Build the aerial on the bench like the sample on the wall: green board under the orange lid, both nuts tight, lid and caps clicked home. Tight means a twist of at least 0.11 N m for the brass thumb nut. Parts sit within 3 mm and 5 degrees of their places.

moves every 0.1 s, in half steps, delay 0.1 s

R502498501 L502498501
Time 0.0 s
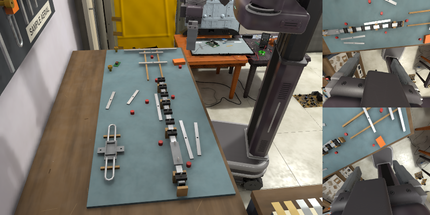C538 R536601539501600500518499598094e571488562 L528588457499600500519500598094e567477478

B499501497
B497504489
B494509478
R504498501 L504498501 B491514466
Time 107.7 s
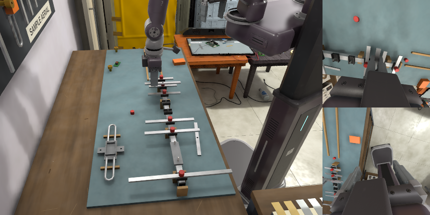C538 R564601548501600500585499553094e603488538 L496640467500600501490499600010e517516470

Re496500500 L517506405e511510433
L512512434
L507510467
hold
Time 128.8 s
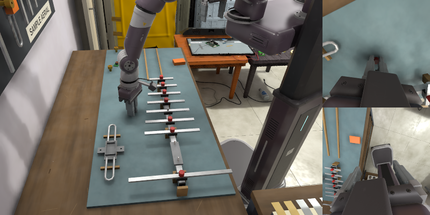C538 R564601548501600500585499553094e602487538 L474659447501600500542499591014e507541455

L502498499
hold
L504494500
L506472499
L513448495
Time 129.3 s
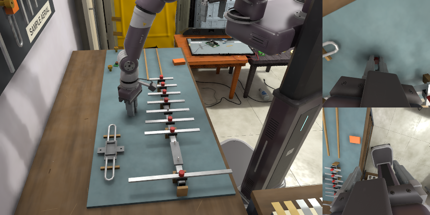C538 R564601548501600500585499553094e602487538 L474659447501600500542499591014e507541455

L537428489
L563424482500498500500
L581440477
L588462473
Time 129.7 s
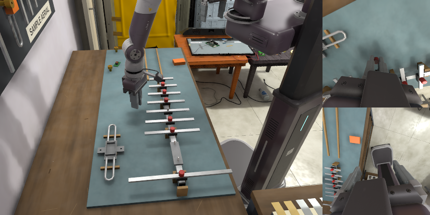C538 R564601548501600500585499553094e602487538 L481646445499600500541500591014e512527453

L601476468
L607480467e554466469
L595490474e549480473
L566500483
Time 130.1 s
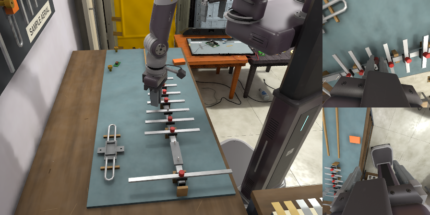C538 R564601548501600500585499553094e602487538 L500640438499600500541500591014e522518447

L536504492
L514504497
hold
hold
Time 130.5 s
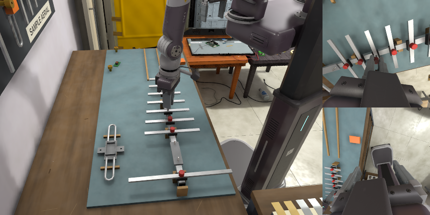C538 R564601548501600500585499553094e602487538 L509641436500600500541500591014e526517445

hold
L503504501
L503512501
L502516499
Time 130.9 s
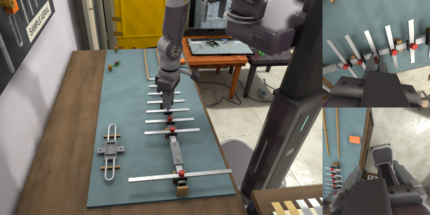C538 R564601548501600500585499553094e602487538 L509641436500600500541500591014e526518445

L502514499
L503512501
L503512501
L502510499
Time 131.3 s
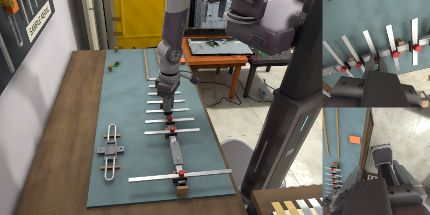C538 R564601548501600500585499553094e602487538 L509645436501600500541500591014e525521444

L502510499
hold
hold
hold
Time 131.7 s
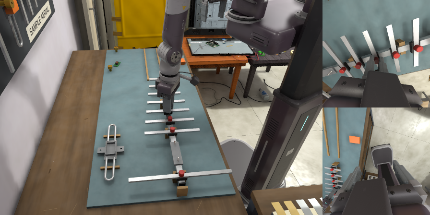C538 R564601548501600500585500553094e602487538 L509646436500600500541500591014e524522444

L502504499500500500513
L502500499
hold
L503490501
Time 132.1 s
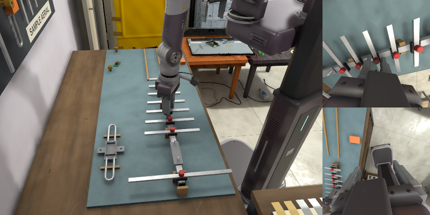C538 R564601548501600500585499553094e602487538 L509646435501600500541500591027e524522444

L503472501
L496456497500502500519
L480462484501512502500
L462482468501524502500
